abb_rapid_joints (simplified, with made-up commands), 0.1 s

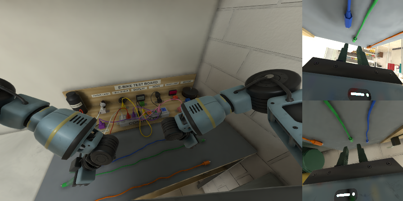R joints 113 22 -127 115 76 -106 -4, 390 -258 52, 14 -76 -63, 99 16 3, 27. L joints 116 25 -134 129 93 -99 23, 265 287 51, -15 75 -65, -98 -22 -2, 27. Torso joints 489. Base. Head -4 40. Camera 135 -6 523, 76 -5 -64, -7 -100 0
T_ROB_R: MoveAbsJ [112.6,21.9,-127.0,115.1,76.2,-106.4,-4.2], v10, fine, tool0;
T_ROB_R: g_MoveTo 26.9;
T_ROB_L: MoveAbsJ [116.4,24.7,-134.0,129.3,93.4,-98.8,23.4], v10, fine, tool0;
T_ROB_L: g_MoveTo 27.2;
Set_torso [489.4];
Set_base [0.0,0.0,0.0];
Set_head [-4.0,39.9];

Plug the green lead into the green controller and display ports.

T_ROB_R: MoveAbsJ [111.2,21.2,-128.7,115.1,74.5,-106.5,-4.4], v100, fine, tool0;
T_ROB_L: MoveAbsJ [114.2,23.4,-135.2,128.5,92.3,-98.9,24.2], v100, fine, tool0;
Set_base [-0.1,0.0,0.0];
Set_head [-4.1,39.8];
